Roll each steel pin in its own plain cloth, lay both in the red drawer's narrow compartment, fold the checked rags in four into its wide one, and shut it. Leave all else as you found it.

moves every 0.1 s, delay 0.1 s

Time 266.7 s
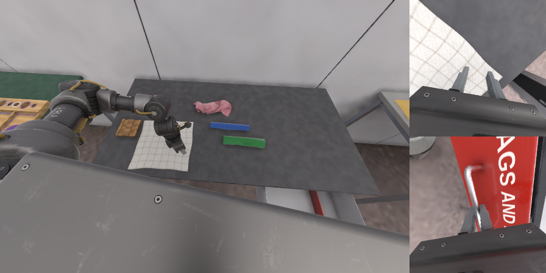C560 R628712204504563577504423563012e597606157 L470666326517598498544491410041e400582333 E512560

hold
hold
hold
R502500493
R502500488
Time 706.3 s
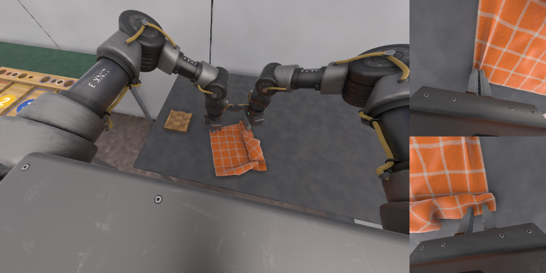C560 R556650352499600501477499597020e595549315 L510651345501600500514500401002e459546345 E512560

R518503503
R518503503
R517502503e507498498
R517502503e507497499
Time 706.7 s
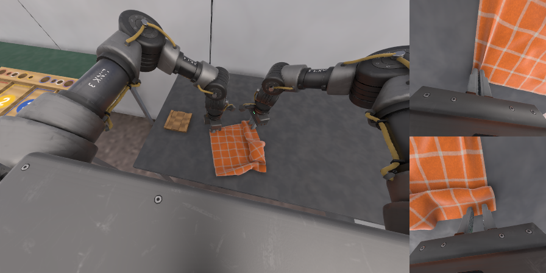C560 R562651353500600501477499597020e598549314 L510651345500600500514500401002e459546345 E512560

R517502503
R517502503
R516502504
R517502504
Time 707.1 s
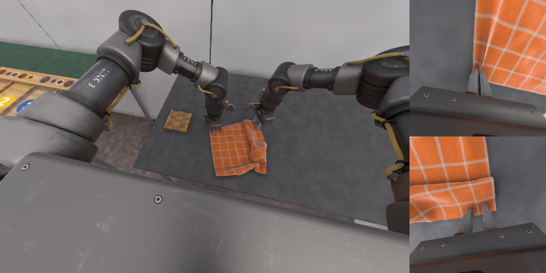C560 R568651354500600501477499597020e601548313 L510651345500600500514500401002e459546345 E512560

R516502503
R511502502
hold
hold
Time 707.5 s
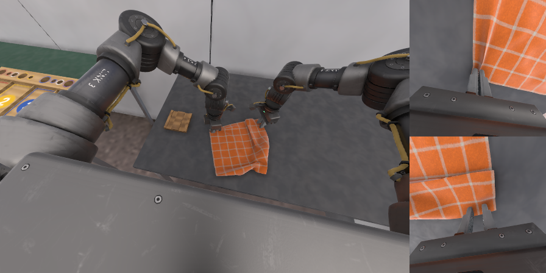C560 R573651355500600501477499597020e603548312 L510651345500600500514500401002e459546345 E512560

R501502500
hold
R501500500
R500496500
R499495502500500500508
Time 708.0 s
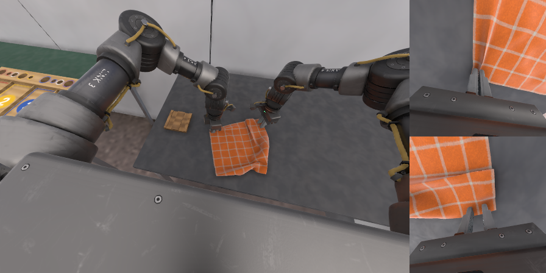C560 R573650355500600501477499597020e603548312 L510651345500600500514500401002e459546345 E512560

R498496504
R498499506500500500510
R498500507
R499500507500500500508
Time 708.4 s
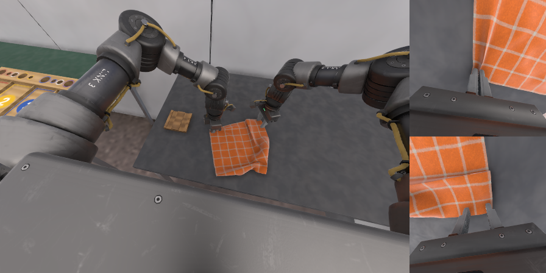C560 R572649357500600501477499597036e601547312 L510651345500600500514500401002e459546345 E512560

R499500506
R499500505
hold
hold
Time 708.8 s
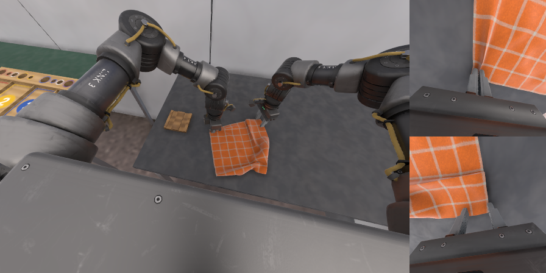C560 R572649358500600501477499597044e600548313 L510651345500600500514500401002e459546345 E512560

hold
R500502500
R500504500
R500505500
R500505501
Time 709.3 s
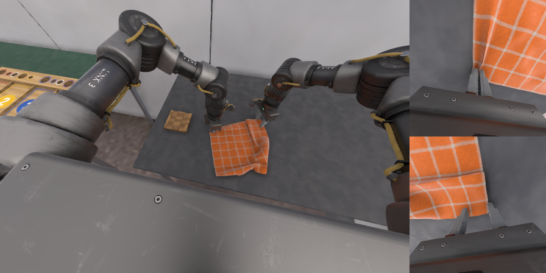C560 R572650358500600501477499597044e600549313 L510651345500600500514500401002e459546345 E512560

hold
R500502500
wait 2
R500502500500500500494
hold
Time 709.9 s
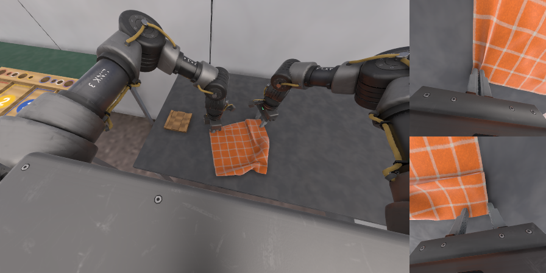C560 R572651359500600501477499597044e599549313 L510651345500600500514500401002e459546345 E512560

hold
hold
R500502500500500500494
hold
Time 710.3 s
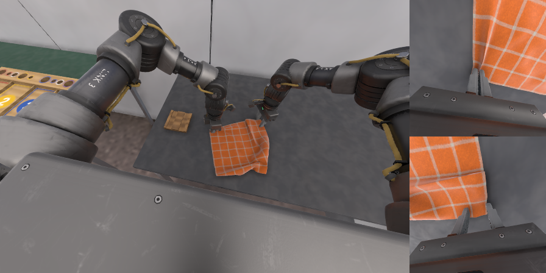C560 R572651359500600500477500597032e599549313 L510651345500600500514500401002e459546345 E512560

hold
hold
R500502501500500500495
hold
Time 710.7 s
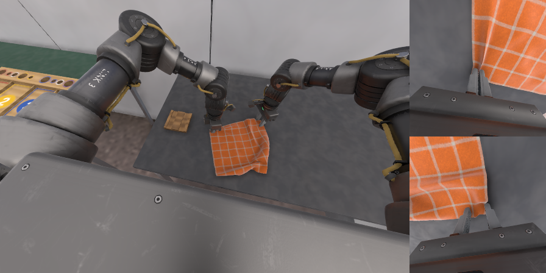C560 R572651359500600500477500597027e599549313 L510651345500600500514500401002e459546345 E512560

hold
R500502500
R500502500500500500494
hold
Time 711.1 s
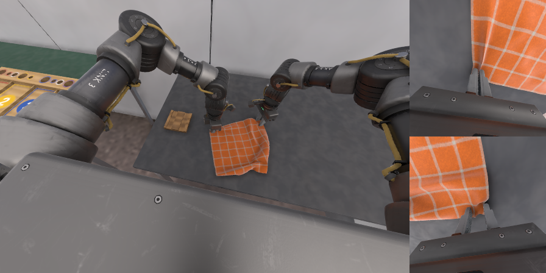C560 R572651359500600500477500597021e599549313 L510651345500600500514500401002e459546345 E512560

hold
hold
R500502500500500501494
hold
hold
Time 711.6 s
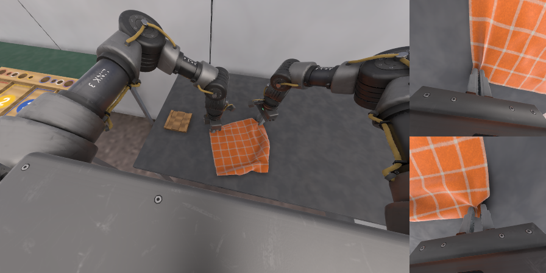C560 R572651359500600500477500597015e599549313 L510651345500600500514500401002e459546345 E512560

hold
R500502500500500500495
hold
hold
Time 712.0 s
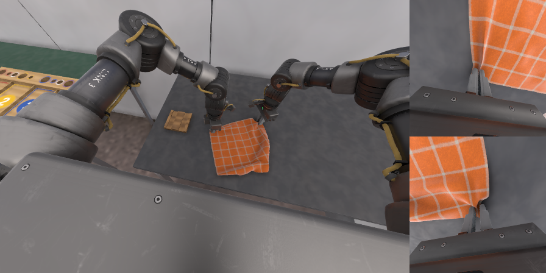C560 R572651359500600500477500597011e599549313 L510651345500600500514500401002e459546345 E512560

hold
R500502501500500500496
hold
R501502500500500500504
R501502500
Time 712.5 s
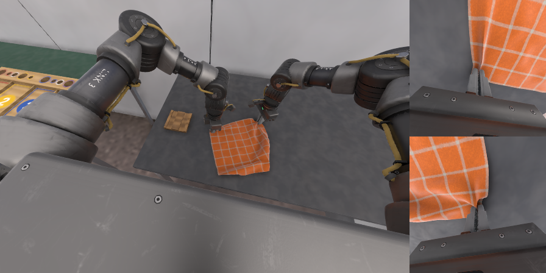C560 R572651359500600500477500597004e599549313 L510651345500600500514500401002e459546345 E512560

R501502500500500500495
R500502500
hold
hold
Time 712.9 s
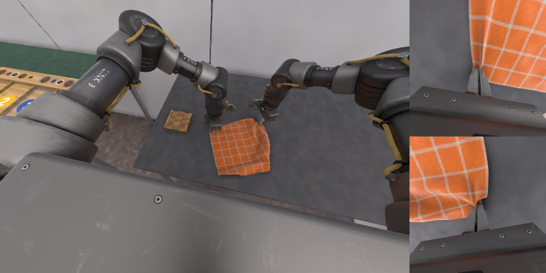C560 R572651359500600501477499597002e599549313 L510651345500600500514500401002e459546345 E512560

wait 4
R502500501 L498499500
R504497502 L496497499500499500500
R505492502 L495492498500498500500
R504487502 L496488498500498500500
R503483501 L497484498500498500500
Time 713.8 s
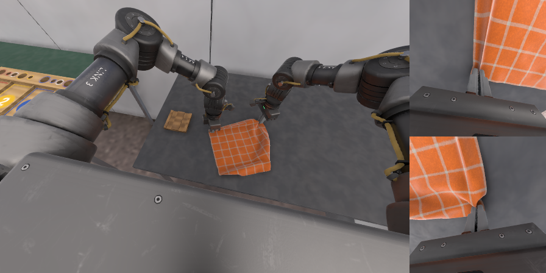C560 R573648359500600500477500597002e600547312 L508648344500600500516500401002e457544345 E512560

R503481501 L497482498
R502478501 L498478498500498500500e496481499
R502473501e501479498 L498473499499497501500
R501466501e501474497 L498466499499497501500
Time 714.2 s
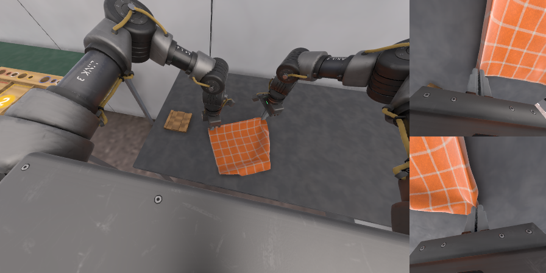C560 R574640359499600500477500597002e601541312 L508640343501600500518500402002e455537344 E512560

R501459500500499499500e502469495 L499460499500497500500
R501454500 L499455498500498500500
R501452500 L499453498500498501500
R502451501500500500500 L499452499500497501500
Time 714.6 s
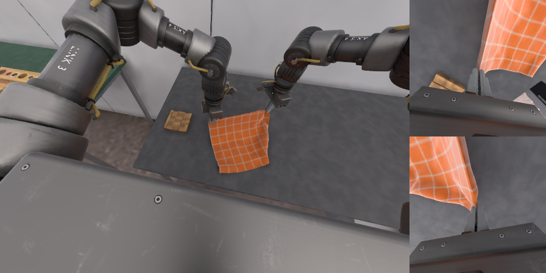C560 R574623360500600501476499597002e602530310 L508623343501600500521500402002e452526343 E512560

R502453501500499500500 L499454500
R502455502 L499456501499498500500
R502457503 L500458501499498500500e495470489
R504458505500499499500 L501459503
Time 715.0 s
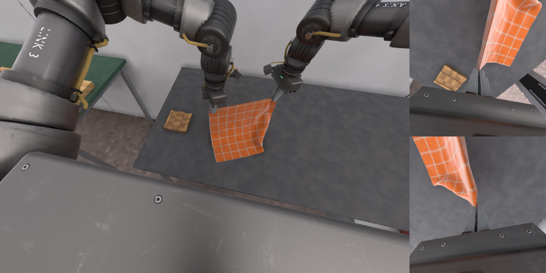C560 R574606360499600501475499597002e602519307 L508606344501600500525500403002e449514340 E512560

R505458507 L503459504500499501500
R506458508500498500500e484471495 L504459505500499501500
R506459509e479469494 L505460506e505470484
R506458511e476471495 L505459507500498500500e507466480
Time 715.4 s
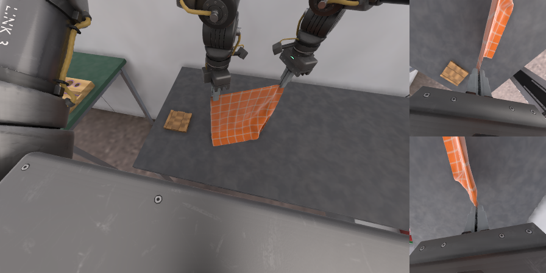C560 R576590363499600501473499596002e596509304 L509590345501600500526500403002e450503334 E512560

R506461511500499499500 L505462507e508471481
R504474508 L503474505
R503489504
hold
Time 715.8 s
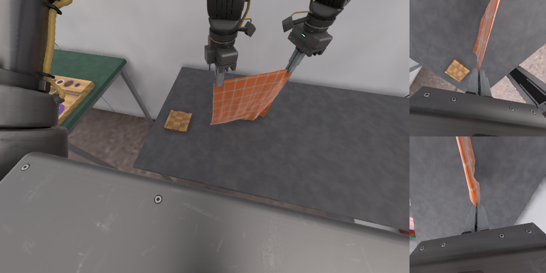C560 R577579366500600500472499596002e590503304 L511579347501600500527500404002e451496330 E512560

L500501501
hold
hold
hold
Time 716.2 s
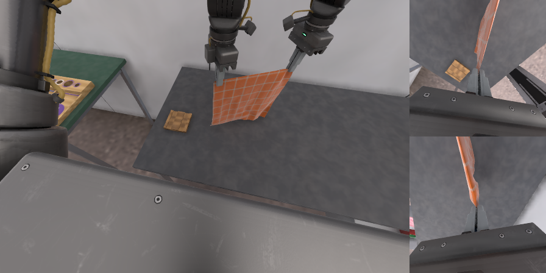C560 R577579366499600500472500596002e589503304 L511579347501600500527500404002e451495329 E512560

hold
hold
hold
hold
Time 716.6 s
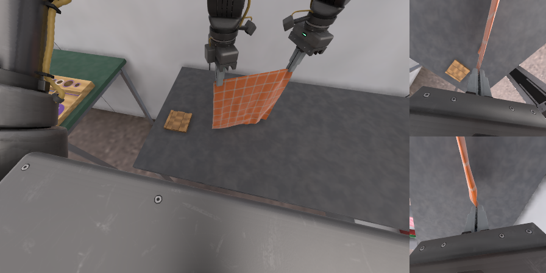C560 R577579366500600500472500596002e589503304 L511579347501600500527500404002e451495329 E512560

hold
hold
hold
hold
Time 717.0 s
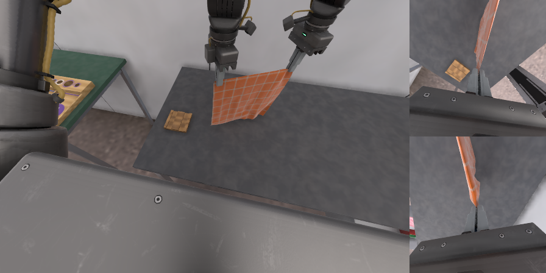C560 R577579366500600500472500596002e590503304 L511579347501600500527500404002e451495329 E512560

hold
hold
hold
hold
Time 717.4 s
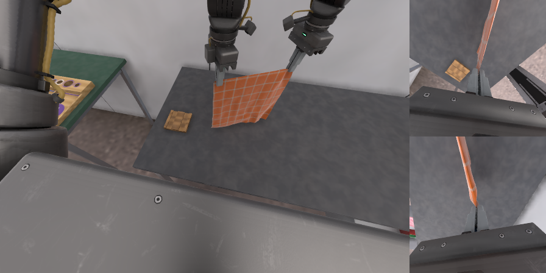C560 R577579366500600500472500596002e590503304 L511579347501600500527500404002e451495329 E512560

hold
hold
hold
hold
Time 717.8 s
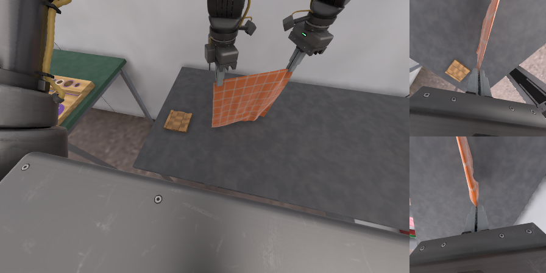C560 R577579366500600500472500596002e590503304 L511579347501600500527500404002e451495329 E512560

hold
hold
hold
hold
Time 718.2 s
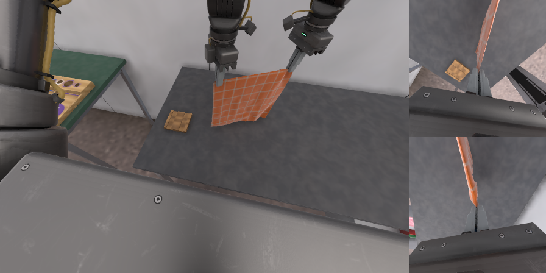C560 R577579366500600500472500596002e590503304 L511579347501600500527500404002e451495329 E512560

hold
hold
hold
hold
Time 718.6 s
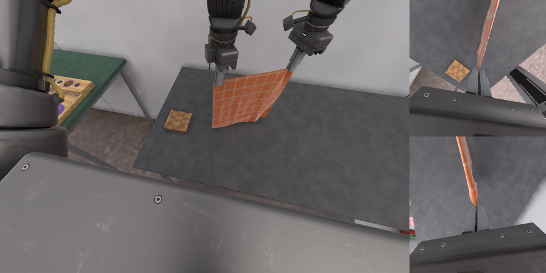C560 R577579366500600500472500596002e590503304 L511579347501600500527500404002e451495329 E512560

hold
hold
hold
hold
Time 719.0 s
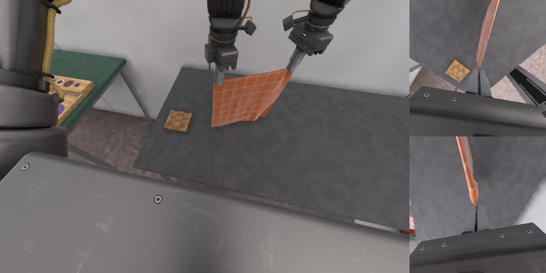C560 R577579366500600500472500596002e590503304 L511579347501600500527500404002e451495329 E512560

hold
hold
hold
hold
R502506496 L501507495
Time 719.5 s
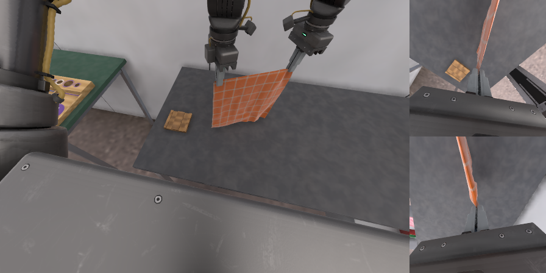C560 R577579366500600500472500596002e590503304 L511579347501600500527500404002e451495329 E512560

R504512491 L502513491
R505516487 L503517487
R507515485 L504516485
R507514484 L505515483
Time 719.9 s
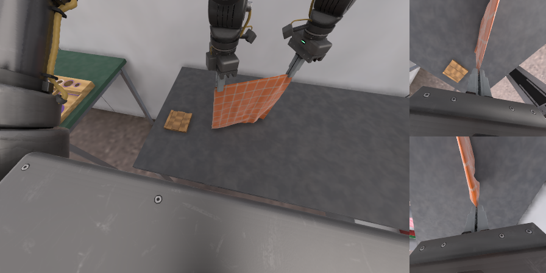C560 R578584362500600500472500596002e596504302 L512584343501600500527500404002e452498331 E512560

R506513482 L505514481
R506513480 L505513479
R507513478 L505513478
R508513477 L506513477
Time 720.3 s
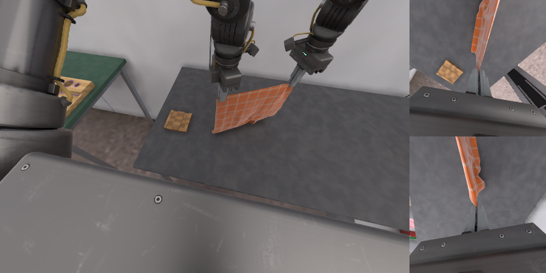C560 R580589355500600501472499596002e605506298 L514589336501600500527500404002e454501332 E512560

R508514477 L506514477
R508515478 L506515477e512506500
R508516478 L505517477499500501500e513507501
R507517478 L506518478e514508501
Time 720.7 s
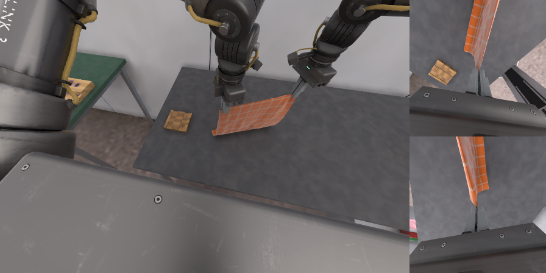C560 R583595346500600501472499596002e614508294 L517594327500600500527500404002e458503332 E512560

R507518478 L506519478
R508519478 L506520478
R508520478 L506521476
R508521477 L506521476
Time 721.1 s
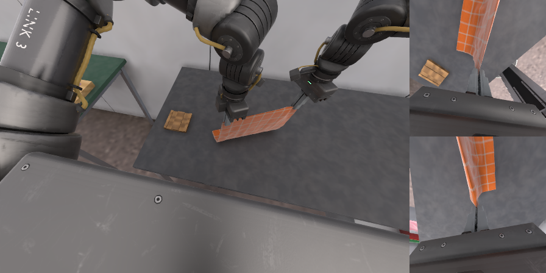C560 R585602338500600501472499596002e621512291 L519602319500600500527500404002e464507333 E512560

R508521477 L506521475
R508521476e516509490 L506522475
R508522475e515510490 L507523474
R509524474e516512490 L507524473
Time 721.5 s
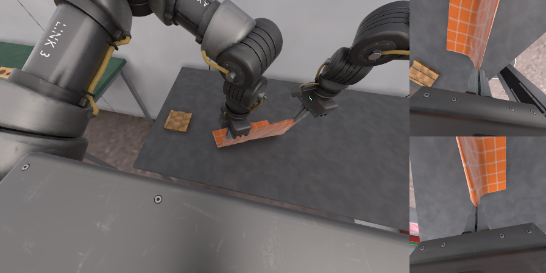C560 R588610329500600501472499596002e627516287 L522610310500600500527500404002e471513333 E512560

R509525473 L507524472
R509525473 L507525471
R509524473 L507525473
R506516482 L504517481
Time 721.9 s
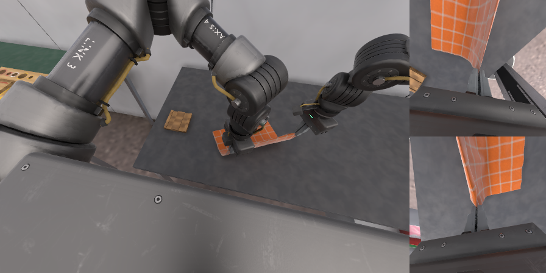C560 R591619319500600501472499596002e633522284 L525619300500600500527500404002e481520331 E512560

hold
hold
hold
hold
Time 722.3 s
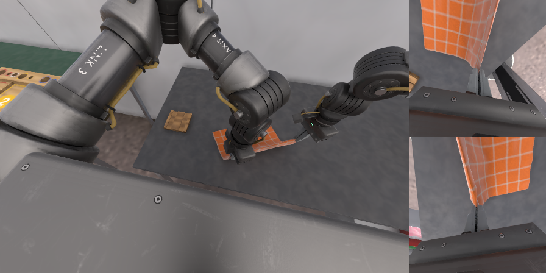C560 R592621316500600500472499596002e634523283 L525621298500600500527500404002e483522331 E512560

hold
hold
R500500508502500500500 L497501507501500501500
R498500517503500500500 L495501515503500501500
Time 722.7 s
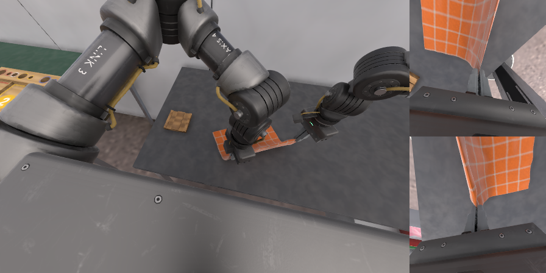C560 R591621317499600501472499596002e634523283 L525621298500600500527500404002e482522331 E512560

R496501523504500501500 L493501521504500501500
R496502524504500501500 L493502523504500501500e493494502
R496504525506500501500 L493506524505500502500
R495508526508500501500 L493509525507500503500
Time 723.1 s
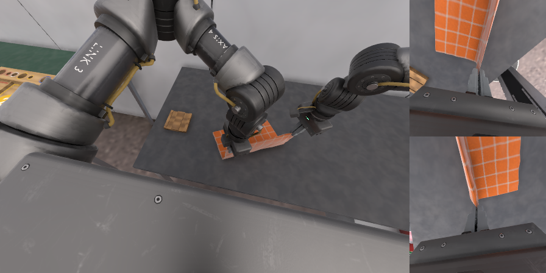C560 R590622326498600506472493596002e632525286 L523621307499600506527506404002e480520331 E512560

R495513526509500502500e497510507 L492514525508500503500
R495517526509500502500 L492518526509500503500
R495520526509500502500 L492522525509500503500
R495522526510500502500 L492523524509500503500
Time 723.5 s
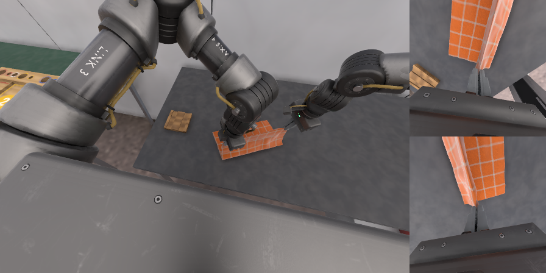C560 R587628336494598517473482594002e631530289 L520628317495598517527518405002e482523331 E512560

R495523524510501502500 L493524522509500503500
R496524522509501502500 L493524521509500503500e508523501
R496523520507500501500 L494524519507500502500e501528506
R497523519 L493523518
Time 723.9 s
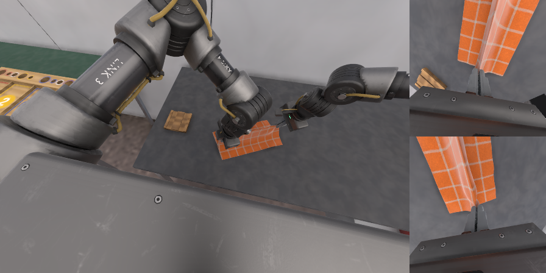C560 R584636344492596528473471592002e631538291 L518636325492596527526529408002e484531332 E512560

R497521517503500500500 L494522516502500501500
R497519515 L494521513
R499517511498501499500 L496518509497500500500
R500515508493501498500 L497516507493500498500
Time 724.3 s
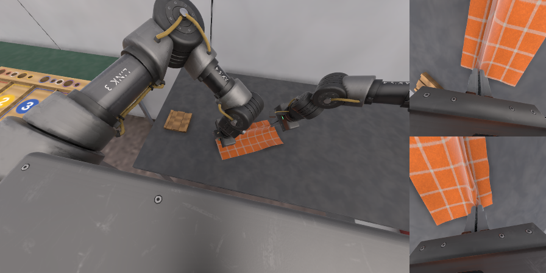C560 R583644350491595528473470592002e627544295 L517644331492596528526529408002e482538335 E512560

R500513506491500497500 L497514505491500497500
R499511505491500496500 L496512504491500497500
R500507502494500497500 L497508501493500498500
R502503500 L499504500
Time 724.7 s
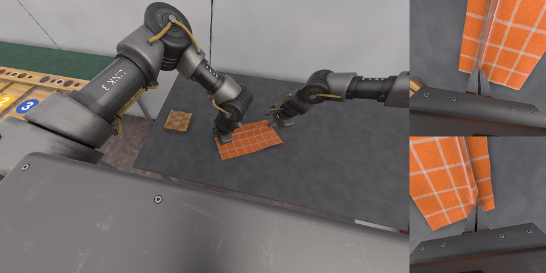C560 R583648351494598518472482594002e621545300 L516648332496598517527518405002e475542338 E512560

hold
hold
hold
hold
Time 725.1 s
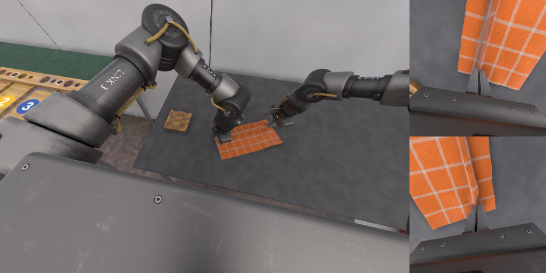C560 R583648352494598517472482594002e620546301 L516648332496599516527517405002e474542339 E512560

hold
R502501500496501498500 L499502499496500500500
R502503500492501497500e481497513 L499504498493500499500
R501504500490500496500 L498505499490500498500
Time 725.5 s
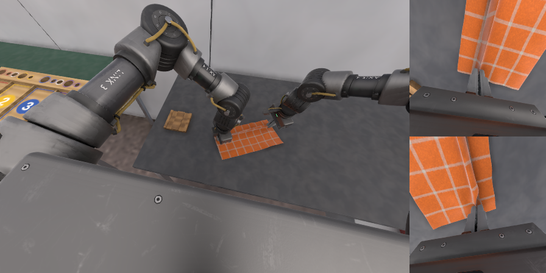C560 R582649352496599512473487595002e617545303 L516648332496599512527513405002e472543340 E512560

R500504501490500496500 L498505500490500497500
R501505500493500497500 L498505499493500498500
R502505500496500498500 L499505498496500499500
R503504499498500499500 L500505498
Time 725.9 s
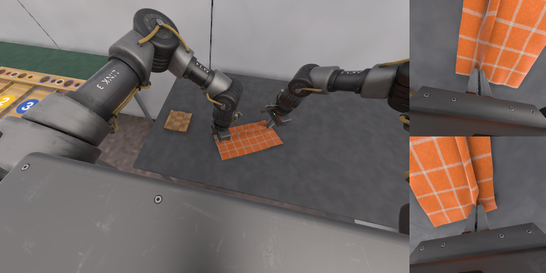C560 R583650351499600503472497596002e612546307 L516650332499600503528503404002e468545341 E512560

R503504499 L500505499498500500500
hold
hold
hold
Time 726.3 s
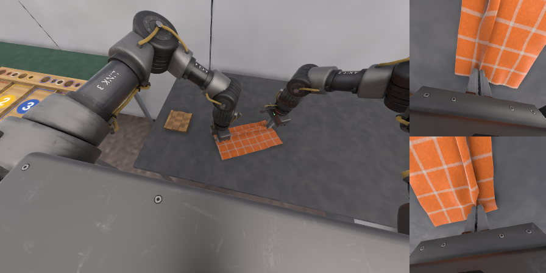C560 R583650352499600502472498596002e611546308 L517650332500600502528502404002e468546342 E512560

R502504501499500499514 L499504500500500500515
R502504502499500499507 L498504502500500500507
R502504503
R500504502 L499504502499501500495
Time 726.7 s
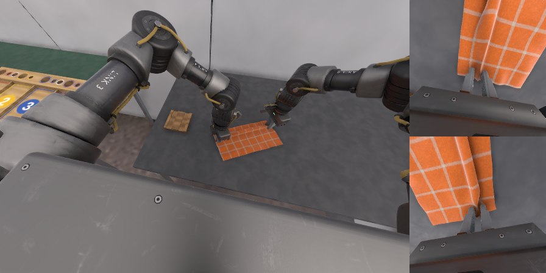C560 R583650352500600501472498596009e610546308 L516650333500600502528502404011e467546342 E512560

R500504503500500500505 L499504503
R500504503500500500509 L499504504500500501509
R500504504 L498504504
R500504503500500500505 L498504503500500500504
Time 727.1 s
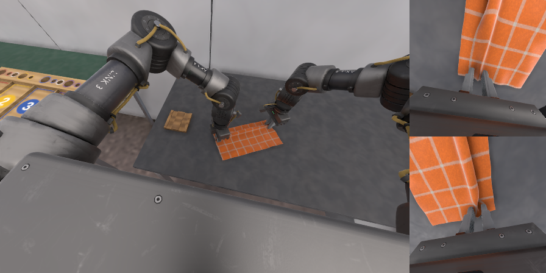C560 R583650353500600501472499596018e609546309 L516650334500600501528501404018e467546342 E512560

R500504503 L499504504
R500504503500500500505 L499504503500500500505
R499504504 L499504504
R499504504500500500504 L499504503500500500504
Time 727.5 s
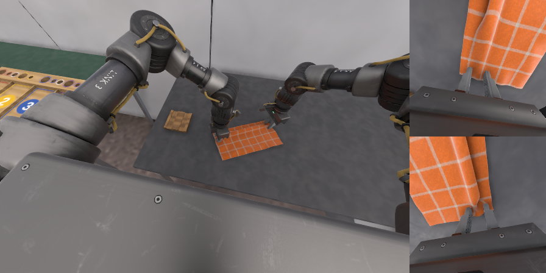C560 R583650354500600501472499596026e608547309 L515650335500600501528501404027e466546343 E512560

L499504504
R500504503500500500505 L499504504501500500505
R499504503 L499504504
R499504503500500500504 L499504503500500500504
